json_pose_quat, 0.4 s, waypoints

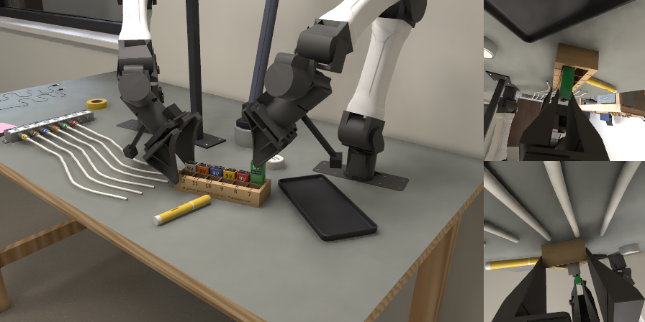R 293 -7 27, -9 72 -69, -99 -12 0, 62. L 263 161 78, 9 -70 -71, 99 12 0, 16. Camera 972 535 429, -79 -46 -40, -51 86 0
{"right": {"position": [0.293, -0.007, 0.027], "rotation": [0.260, -0.687, 0.612, 0.294], "gripper": 0.062}, "left": {"position": [0.263, 0.161, 0.078], "rotation": [0.288, 0.613, 0.691, -0.253], "gripper": 0.016}}

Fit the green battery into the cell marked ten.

{"right": {"position": [0.294, -0.007, 0.027], "rotation": [0.260, -0.686, 0.612, 0.294], "gripper": 0.052}, "left": {"position": [0.267, 0.158, 0.122], "rotation": [0.287, 0.613, 0.694, -0.245], "gripper": 0.011}}
